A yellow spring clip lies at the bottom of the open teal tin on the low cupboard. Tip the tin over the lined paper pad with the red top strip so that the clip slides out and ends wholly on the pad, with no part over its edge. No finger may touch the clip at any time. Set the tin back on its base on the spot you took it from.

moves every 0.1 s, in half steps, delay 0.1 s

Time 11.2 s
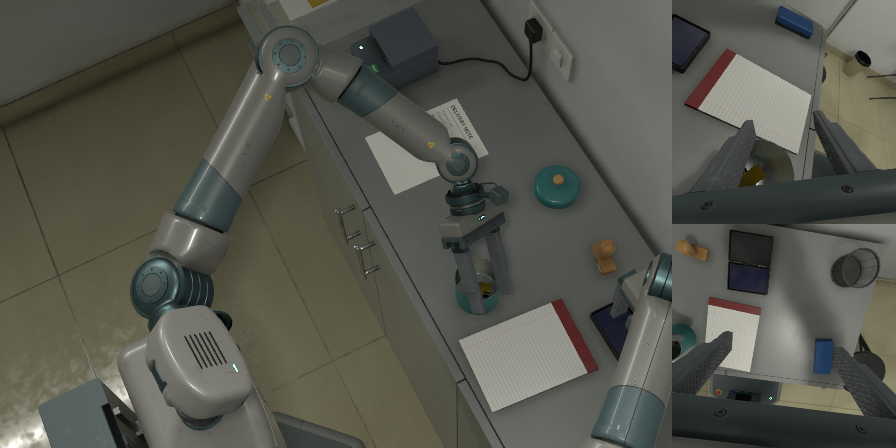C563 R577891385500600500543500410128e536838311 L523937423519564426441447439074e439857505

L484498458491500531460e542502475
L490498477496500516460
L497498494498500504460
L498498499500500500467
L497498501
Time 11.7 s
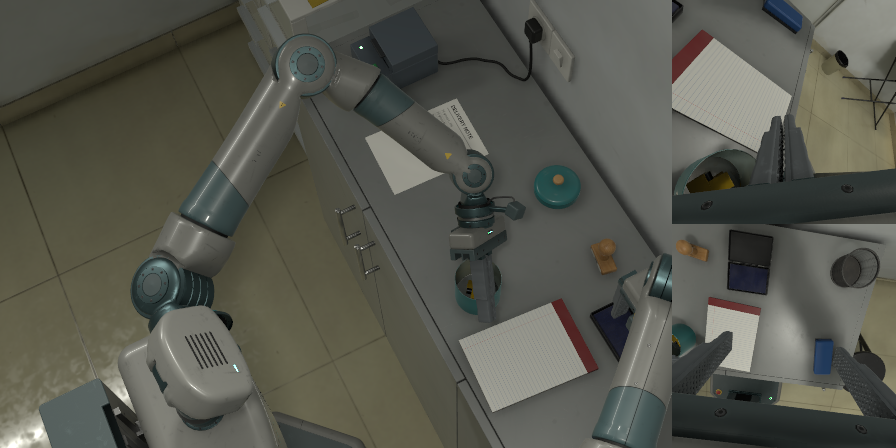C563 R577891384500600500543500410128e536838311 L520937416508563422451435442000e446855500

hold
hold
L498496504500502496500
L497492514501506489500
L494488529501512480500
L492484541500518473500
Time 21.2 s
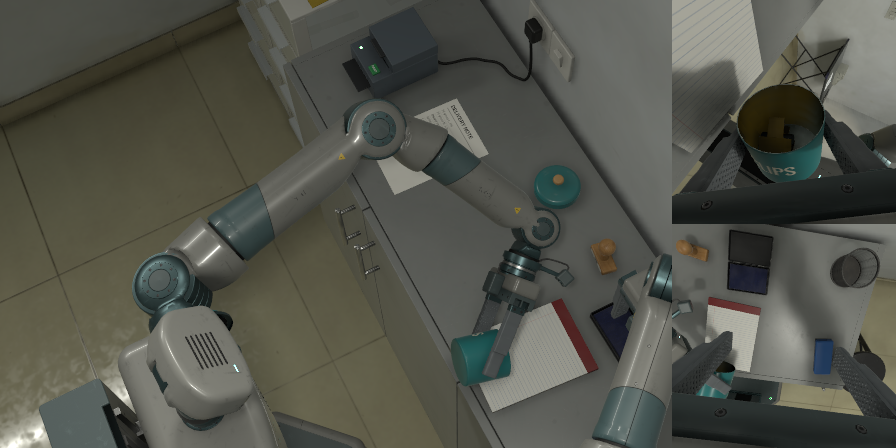C563 R577891384500600500543500410128e536838311 L516942395459537417532420449086e473876480

L505492503493500521500
L505490503493500521500
L506492501493500521500
L506492501493500521500
L506492501493500521500
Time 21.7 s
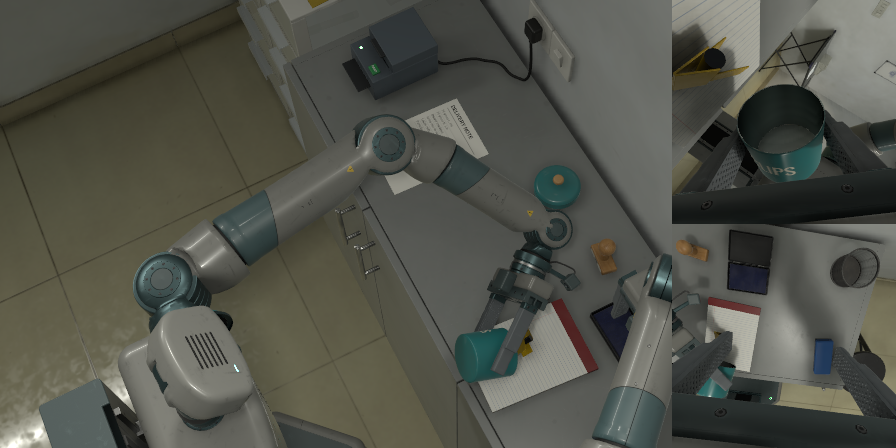C563 R577891384500600500543500410128e536838311 L518940395453525415545424453086e476883477

L505492503493500521500
L504492502496500516500
L502496501497500510500
hold
hold
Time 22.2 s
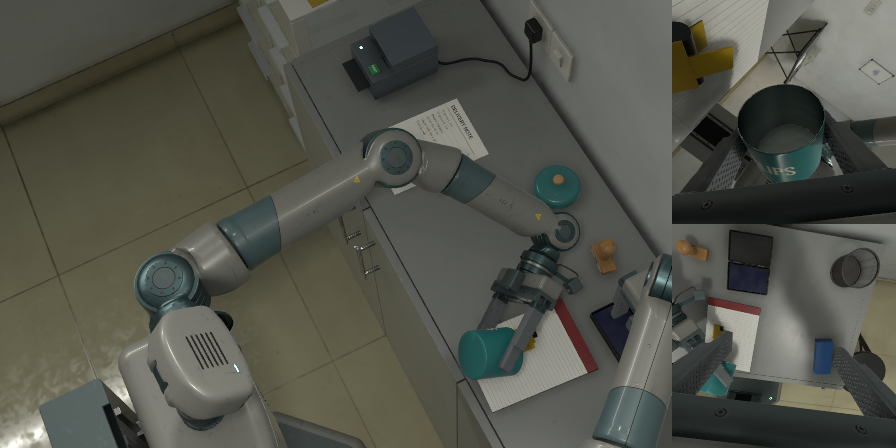C563 R577891384500600500543500410128e536838311 L519939396451516415555429455086e479889473

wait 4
L496496500
hold
hold
L497498501
hold
hold
L497486501502500492500
L497476501505500482500
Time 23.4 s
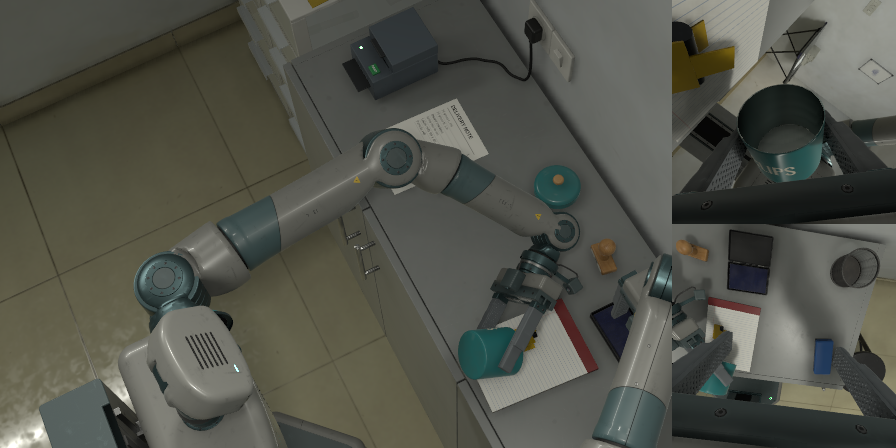C563 R577891384500600500543500410128e536838311 L519939396451516414555429455086e479889473

L499466506508500471500
L499466511511500465500
L502472517511500461500e480438521
L504484522512500459500e477444522
L506496528510500458500e475452523
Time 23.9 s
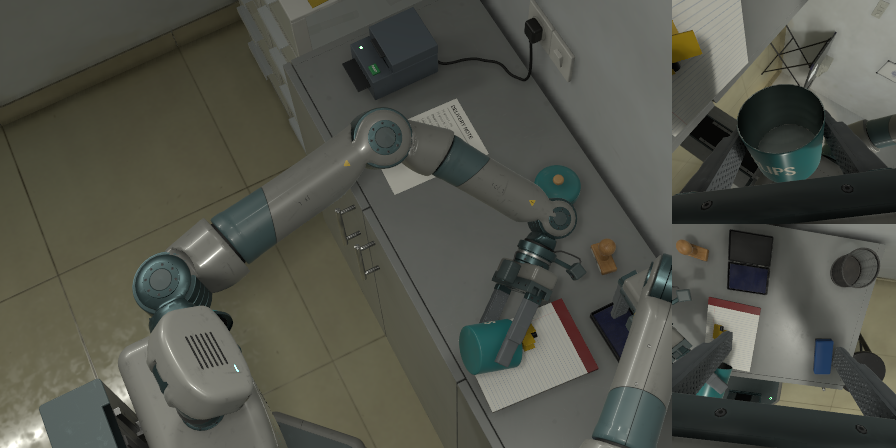C563 R577891384500600500543500410128e536838311 L519934398456531416539422451086e475878478

L506504532513500457500
L507504535513500457500
L507498539513500457500
L507492542510500458500
L508490545510500458500
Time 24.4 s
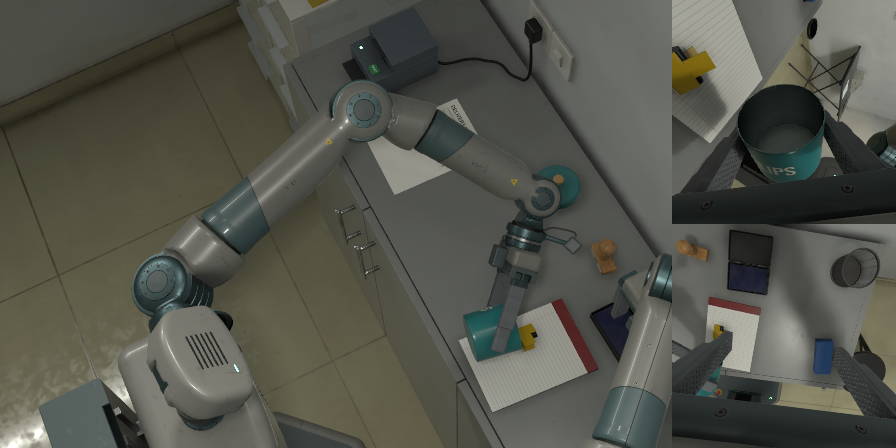C563 R577891384500600500543500410128e536838311 L521934405469551420512418443086e467867485

L509488548512500459500
L508488549513500457500
L509488552513500457500
L509490552511500456500e449476534
L509492552510500458500
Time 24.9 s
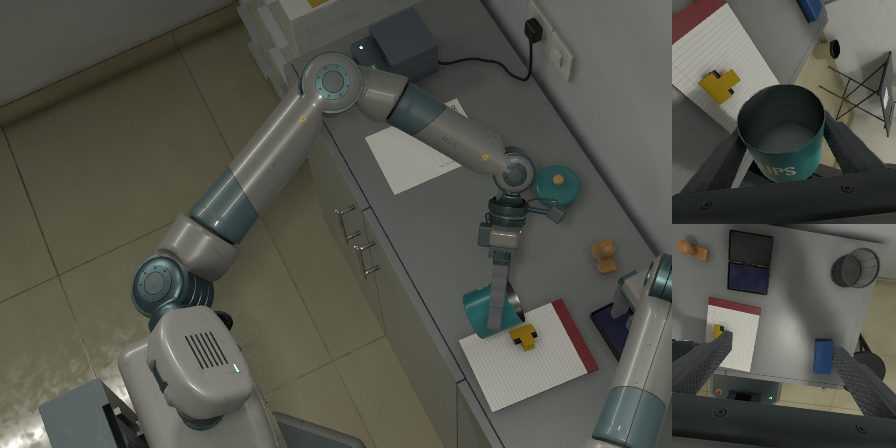C563 R577891384500600500543500410128e536838311 L524932416489565425485424436086e456859494

L511494553512500459500
L510496555512500459500
L509496552513500457500
L509496552513500457500
L508498549513500457500
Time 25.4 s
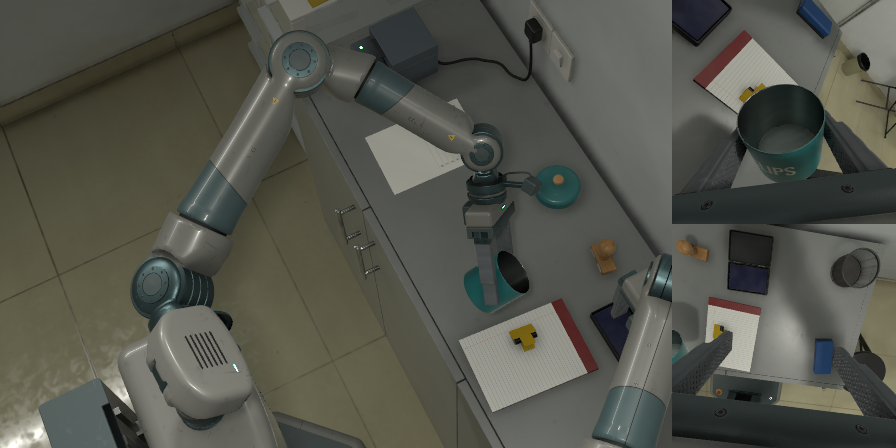C563 R577891385500600500543500410128e536838311 L527931428512572431462439430086e443856502

L509498548510500458500
L508502545510500458500
L510506541510500458500
L508510538513500457500e453522525
L507516535513500457500e459530524
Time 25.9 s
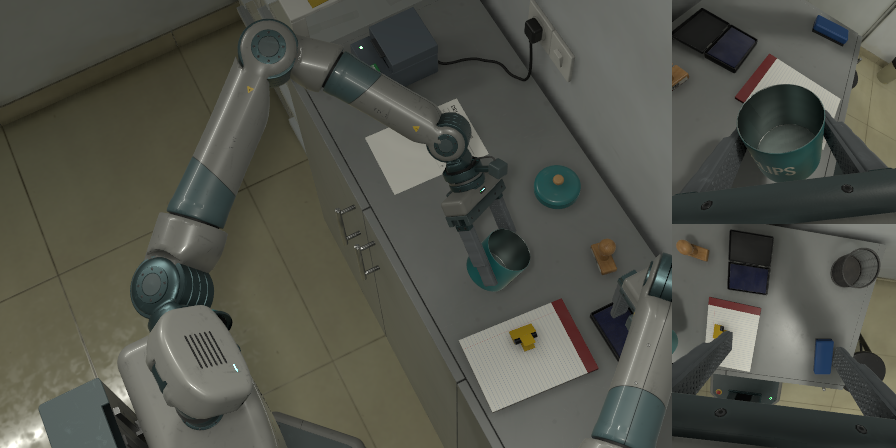C563 R577891385500600500543500410128e536838311 L529932439536570438445461426086e429859510

L506524532513500457500e461536523
L506538528512500459500
L504550522511500461500
L503562515509500466500
L501568507508500472500
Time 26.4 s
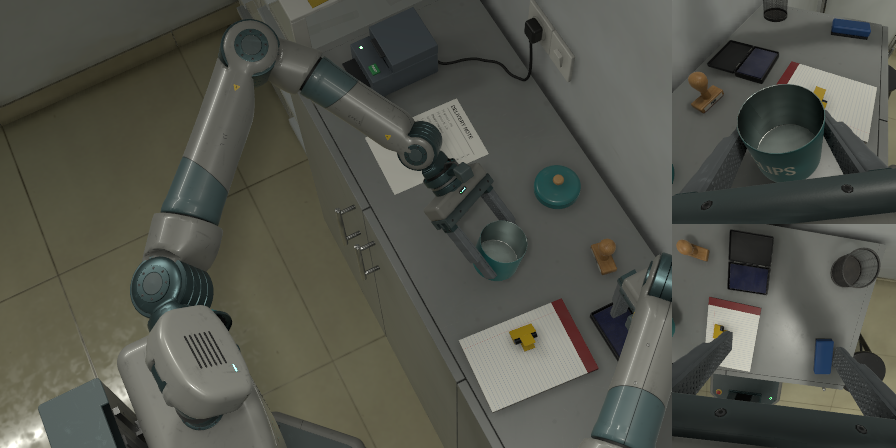C563 R577891385500600500543500410128e536838311 L531939446557560444437488423086e420867515

L499564502505500482500
L498552499503500490500
L498534499
L499520497
L499510497
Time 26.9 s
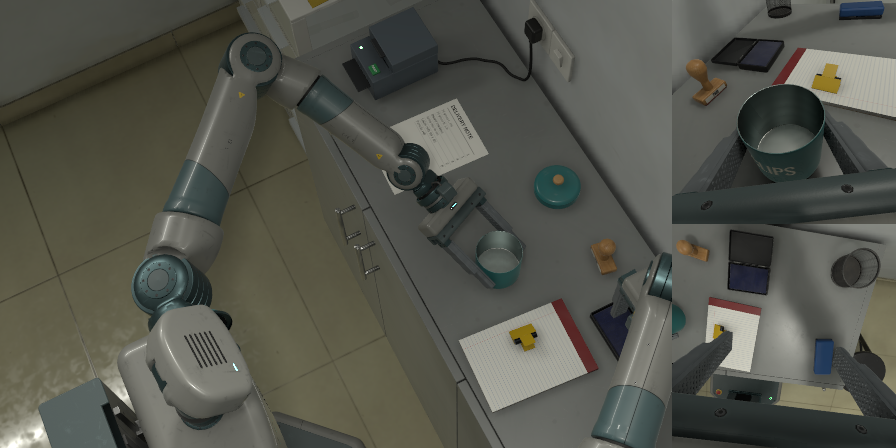C563 R577891385500600500543500410128e536838311 L532953447565553446436500423086e419879517

hold
L496500498
L496500498500500500500
hold
hold
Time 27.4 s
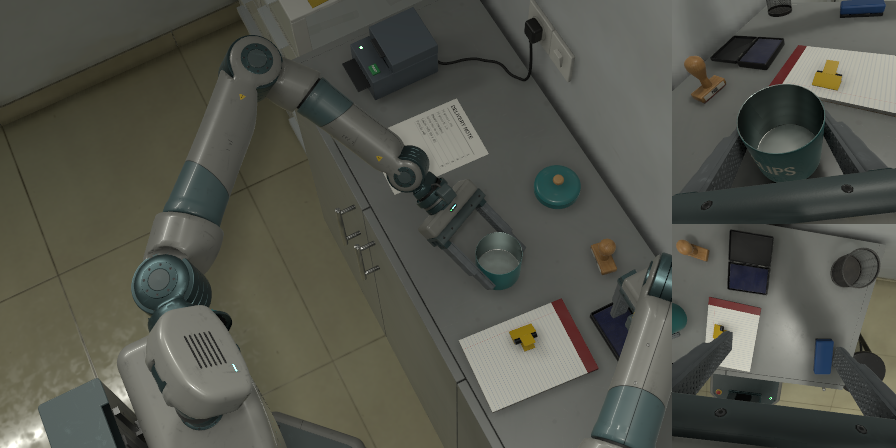C563 R577891385500600500543500410128e536838311 L532954447565553446436500423086e419881518

L499498497
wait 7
L499498497500500500540
L499498497500500500540
L499498497500500500538
hold
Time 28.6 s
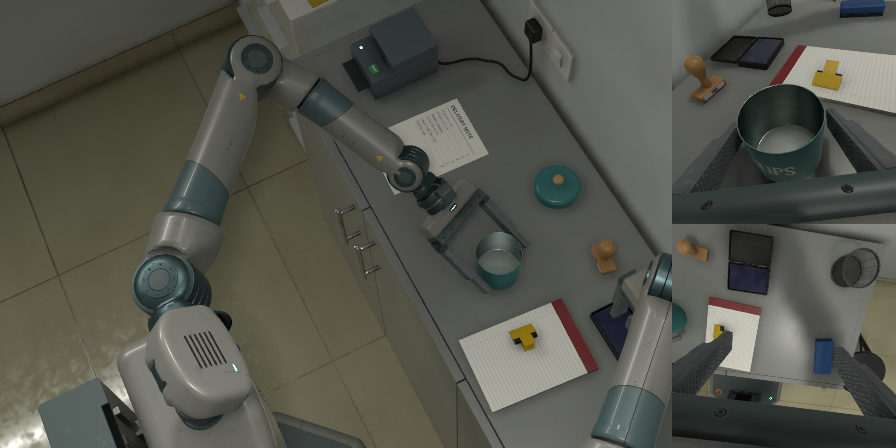C563 R577891385500600500543500410128e536838311 L532954447565553446436500423121e419881517

hold
L488490505
L474478516
L460456529
L448434539
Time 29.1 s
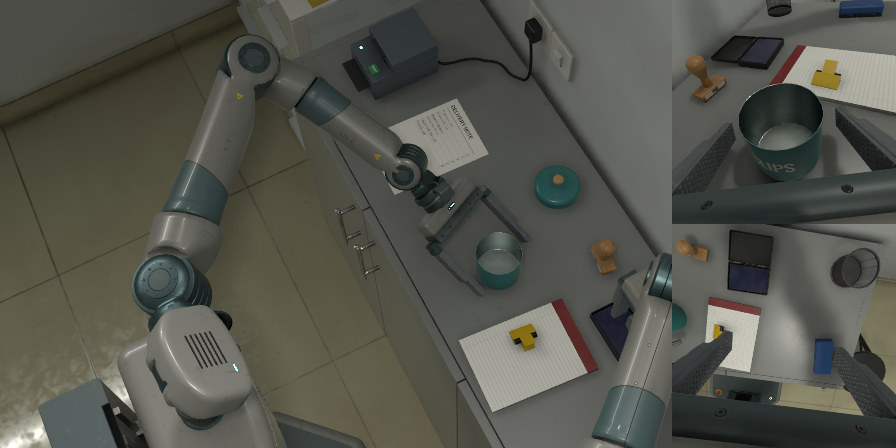C563 R577891385500600500543500410128e536838311 L530953448565553446436500423128e416881518

L445418541
L447412538
L458418528
L471430521
L483452511
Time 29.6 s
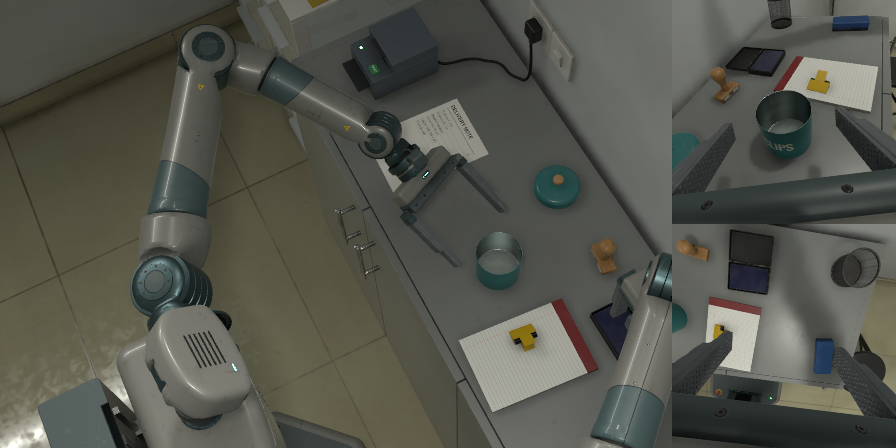C563 R576890385500600500543500410128e536838311 L519936457565553446436500423128e398875521

L491474504
hold
hold
hold
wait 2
L500498496
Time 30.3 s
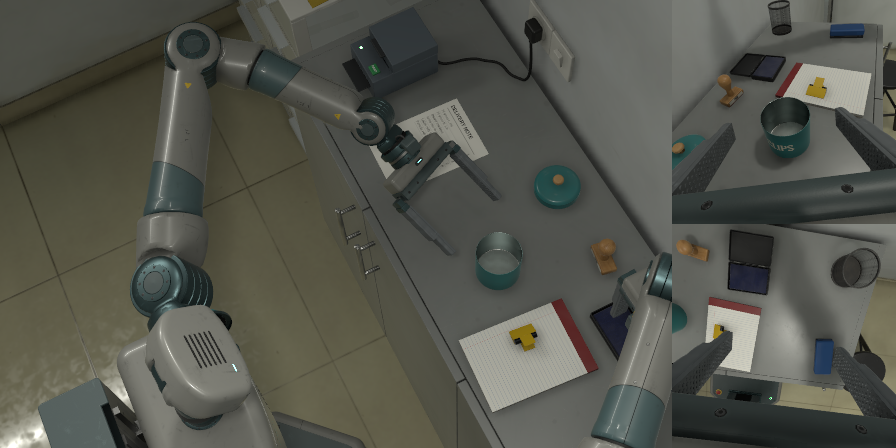C563 R577891385500600500543500410128e536838311 L517930459565553446436500423128e394874521

L501498494
hold
hold
hold
hold
hold
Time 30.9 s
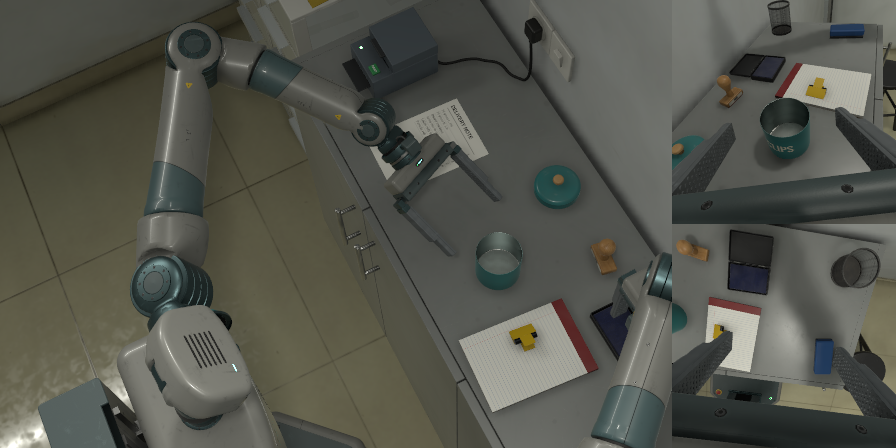C563 R577891385500600500543500410128e536838311 L517930459565553446436500423128e395874521

hold
hold
hold
hold
hold
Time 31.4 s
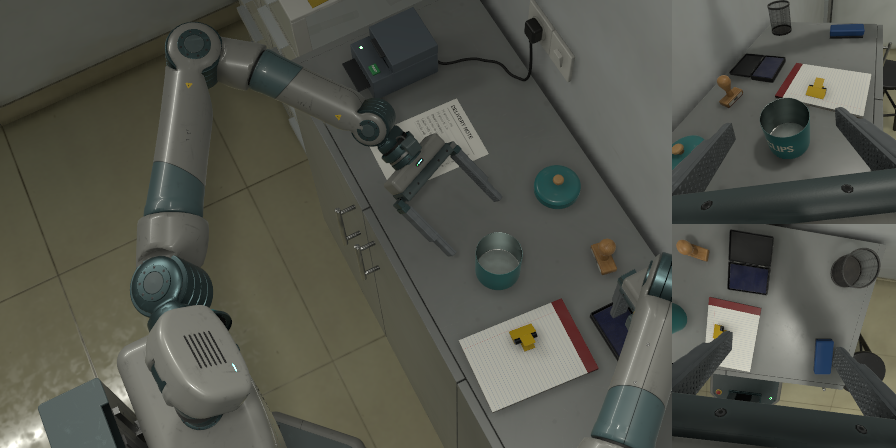C563 R577891385500600500543500410128e536838311 L517930459565553446436500423128e395874521

hold
hold
hold
hold
hold
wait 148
done
